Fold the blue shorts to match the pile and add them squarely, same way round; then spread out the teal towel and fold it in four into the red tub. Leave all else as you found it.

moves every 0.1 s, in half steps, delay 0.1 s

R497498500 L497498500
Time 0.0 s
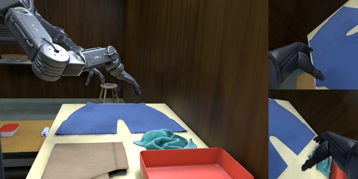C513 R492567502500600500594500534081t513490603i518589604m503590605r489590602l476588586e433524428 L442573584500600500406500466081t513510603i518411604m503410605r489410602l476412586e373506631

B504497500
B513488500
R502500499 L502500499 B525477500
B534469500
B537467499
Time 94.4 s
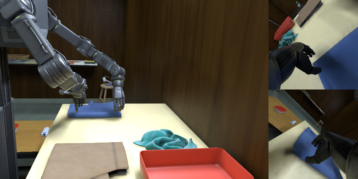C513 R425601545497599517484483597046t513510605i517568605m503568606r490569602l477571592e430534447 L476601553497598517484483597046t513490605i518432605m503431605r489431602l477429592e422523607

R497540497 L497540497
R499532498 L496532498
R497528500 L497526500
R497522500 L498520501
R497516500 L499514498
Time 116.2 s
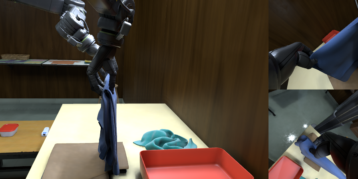C513 R485536390542591507411542484001t515538602i516553606m502550605r490548602l476547592e454456335 L477536440514599502402515484001t514463602i517448606m504450605r489453603l476454592e429475507

hold
hold
hold
hold
hold
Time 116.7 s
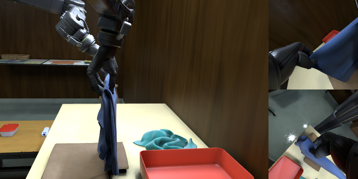C513 R485536390542591507411542484001t515538602i516553606m502550605r490548602l476547592e454456335 L477536440514599502402515484001t514463602i517448606m504450605r489453603l476454592e429475507

hold
R502498509 L504498510e498492507
R509496516502502499500 L509498519498502501500e498480510
R515496524502504499500 L518498527e498472513
R519496528e512498538 L523498533500504500500e495472515
R525498532500506500500e514492546 L530498535e495480512
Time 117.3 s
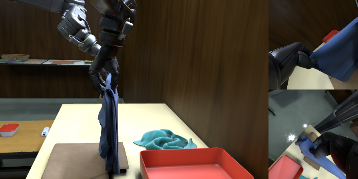C513 R487536392542591507411542485001t515538602i516553606m502550605r490548602l476547592e455456339 L479536443514599502402514484001t514463602i517448606m504450605r489453603l476454592e428472508

R529498533e514496549 L536498535500504500500
R535500534500506500500e512500550 L543500537500504500500
R537500534500506497500 L548500537500506500500
R540502534500506497500 L553500539500506500500e492504509
R541502536500506497500 L554502538500506500500
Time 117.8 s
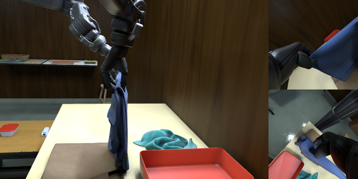C513 R494536398542591505410542488001t515538602i516553606m502550605r490548602l476547592e457456348 L487536450514599502402514487001t514463602i517448606m504450605r489453603l476454592e427470511

R542502533500506497500 L553502536500506500500
R539504530500506497500 L550504533
R532504525500506497500 L543504529502506499500
R526504520500506497500 L535504522
R517506514 L527506516
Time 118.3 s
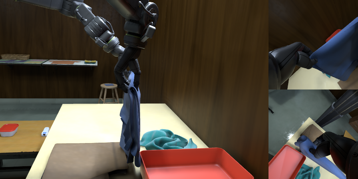C513 R502537405543590504410543491001t515538602i516553606m502550605r490548602l476547592e459460357 L497537456513599501401514491001t514463602i517448606m504450605r489453603l476454592e426470512

R514506509502504499500 L520506511500502500500
R510510505 L515510508500504500500
R508510503502504499500 L512510508
R504512502 L508514506
R501512502 L505514503
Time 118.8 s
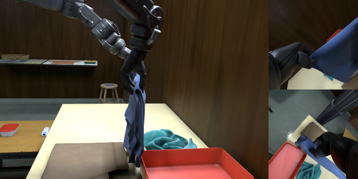C513 R505539407543590503410544493001t515538602i516553606m502550605r490548602l476547592e459462361 L502539458513599501401513493001t514463602i517448606m504450605r489453603l476454592e427471511

R498510501 L501510502
hold
hold
hold
hold
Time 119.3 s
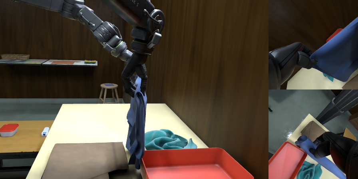C513 R506541407544590503410544494001t515538602i516553606m502550605r490548602l476547592e459464362 L502541458514599501401514493001t514463602i517448606m504450605r489453603l476454592e427472511

hold
hold
hold
hold
hold
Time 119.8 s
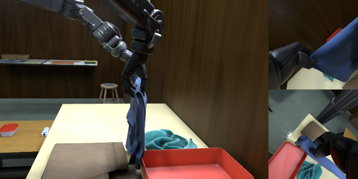C513 R506541407544590503410544494001t515538602i516553606m502550605r490548602l476547592e459464362 L502541458514599501401514493001t514463602i517448606m504450605r489453603l476454592e427472511

hold
hold
hold
hold
hold
hold
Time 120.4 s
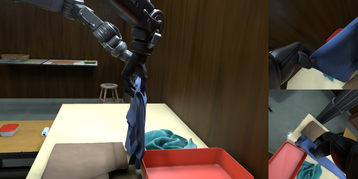C513 R506541407544590503410544494001t515538602i516553606m502550605r490548602l476547592e459464362 L502541458514599501401514493001t514463602i517448606m504450605r489453603l476454592e427472511

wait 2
R489500496 L487500498500500497500
R481504493499498498500 L479504497500498497500
R472508492 L468510496499496496500
R469512492500496497500 L464514495
R468516493500496497500e499498487 L461516494500496494500e492512507
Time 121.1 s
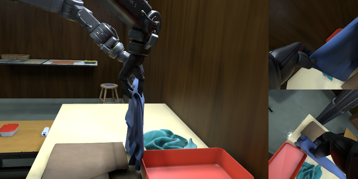C513 R503542406544590503411545493001t515538602i516553606m502550605r490548602l476547592e459463359 L499542458515599501401515492001t514463602i517448606m504450605r489453603l476454592e425474512

R467520492500494497500e501500489 L458518494502496496500
R467524492e498504486 L457522493502494496500
R464526492502494499500e499504487 L454526493500494494500
R462530490502494499500 L451532492500492494500
R462534490502494499500 L448536492502492493500
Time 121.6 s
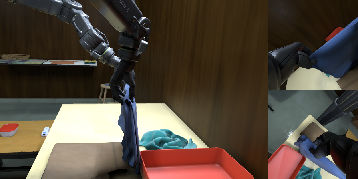C513 R497547405546589505412546490001t515538602i516553606m502550605r490548602l476547592e458463356 L491547457519598502402519489001t514463602i517448606m504450605r489453603l476454592e423478513

R460538490500494497500 L448538492502494493500
R458540491500494497500 L448540492502494493500
R459540493500494497500 L452540494500496494500
R461538492 L455540494500496494500
R464538492500496497500 L457538493500496494500e492530494
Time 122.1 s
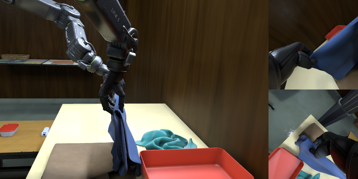C513 R489555404547588507413547486001t515538602i516553606m502550605r490548602l476547592e458465353 L482555455523597503404523485001t514463602i517448606m504450605r489453603l476454592e421485513

R464538492 L458536494502496493500e493526492
R464538492502498496500 L459536493502498493500
R465536493502498496500 L464536495502498493500
R473526494 L473526497
R483512496500500497500 L485514498
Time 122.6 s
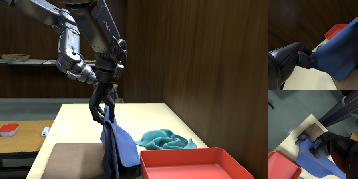C513 R483562403549587508414550485001t515538602i516553606m502550605r490548602l476547592e458468352 L475562454527596504405527484001t514463602i517448606m504450605r489453603l476454592e419491512

hold
R496500498
hold
hold
hold
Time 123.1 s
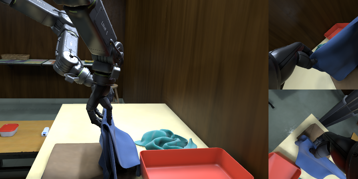C513 R483563403549587508415550485001t515538602i516553606m502550605r490548602l476547592e458468352 L474563454527596504405528484001t514463602i517448606m504450605r489453603l476454592e419492512

hold
hold
hold
hold
hold
hold
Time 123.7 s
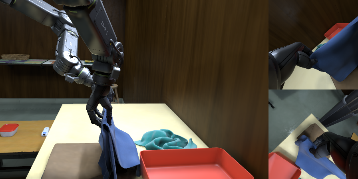C513 R483563403549587508415550485001t515538602i516553606m502550605r490548602l476547592e458468352 L474563454527596504405528484001t514463602i517448606m504450605r489453603l476454592e419492512

R496510498 L497510500
R493522498 L493522501500500497500
R480534496500500497500e496534498 L482534497500500494500
R465542493502500496500 L464540495502500493500
R434544488500500494500e489538475 L436544490502500490500
R411542482502500493500e487540466 L410542485502500490500e455560497
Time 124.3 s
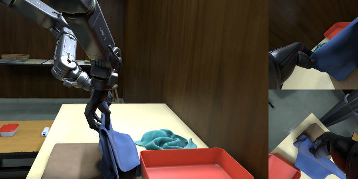C513 R480568402550586508415551486001t515538602i516553606m502550605r490548602l476547592e457473351 L471568453530595505406530484001t514463602i517448606m504450605r489453603l476454592e416497511

R405542482 L405542485501500489500e439572500
R413544485502500496500r500496499 L413544485502500490500e428578499
R433548490500500497500 L434548491e431572494
R451548492500500497500e489542496 L452550494502500493500e440560489
R472536495r501496498e489536496 L472538498e458540491
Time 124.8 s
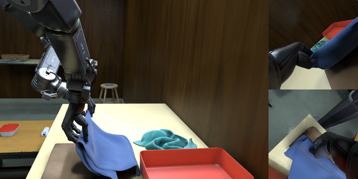C513 R464577400553584509417554486001t515538602i516553606m502550605r490547602l476547592e454480347 L456577450536593506408536485001t514463602i517448606m504450605r489453603l476454592e404510510

Re492524497
hold
R496502498
hold
hold
